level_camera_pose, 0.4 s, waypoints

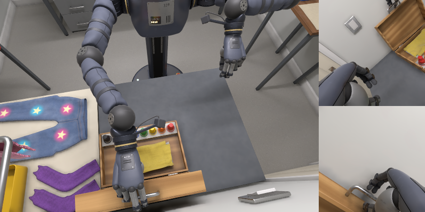R -57 542 -25, 11 79 -60, 14 -61 -78, 27, tips 15 26 125, 24 68 126, 6 68 125, -10 40 66, -22 39 59. L 246 581 418, 1 98 -18, -4 18 98, 23, tips 15 -28 124, 24 -65 125, 6 -66 125, -10 -40 66, -21 -39 59. Base. Camera 863, -1 91 42, 100 1 0
R486635244511579440514439422027t500500500i500500500m500500500r500500500l500500500 L561645355501598482496518598023t500500500i500500500m500500500r500500500l500500500 B500500500

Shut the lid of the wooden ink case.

R486635243511579440514439422024t500504500i500497500m500498500 Li500499500l501500500
